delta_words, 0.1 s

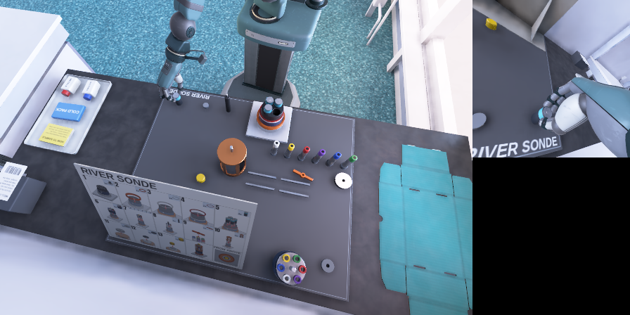R -241 674 512, 0 100 0, -72 0 -70, 19, tips 15 28 124, 24 63 126, 6 62 125. Base. Camera 732, -2 93 36, 100 2 0

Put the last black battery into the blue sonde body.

R right 1 up 6 close 15t501511497i499493498m501497500 B500500500
